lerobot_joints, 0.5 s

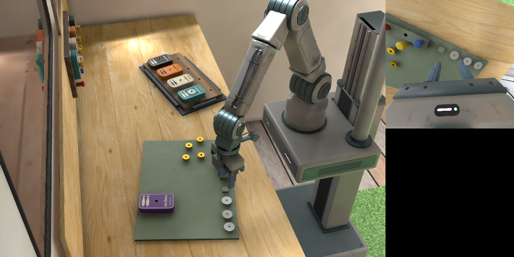R joints -26 23 9 115 -6 43 22, 442 248 100, 0 0 -100, -28 96 0, 44. Torso joints 488. Base. Camera 767 1180 1174, -17 -73 -66, -97 24 -1
{"j1.pos": -26.1, "j2.pos": 22.5, "j3.pos": 9.3, "j4.pos": 114.6, "j5.pos": -5.8, "j6.pos": 43.1, "j7.pos": 22.4, "grip.pos": 40, "t1.pos": 488.0, "forward.pos": 0.0, "left.pos": 0.0, "turn_left.pos": 0.0}

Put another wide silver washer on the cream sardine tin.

{"j1.pos": -28.3, "j2.pos": 25.6, "j3.pos": 9.2, "j4.pos": 113.1, "j5.pos": -6.4, "j6.pos": 41.4, "j7.pos": 24.8, "grip.pos": 40, "t1.pos": 488.1, "forward.pos": 0.0, "left.pos": 0.0, "turn_left.pos": 0.0}
